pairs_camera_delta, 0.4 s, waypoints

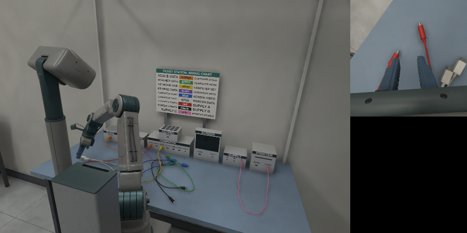R -542 216 1191, -46 88 12, -35 -31 88, 27. Base. Camera 701, 3 -94 -33

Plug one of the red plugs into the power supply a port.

position x=-53 y=+18 z=+25 rotation rx=-0.3 ry=-9.2 rz=-1.7
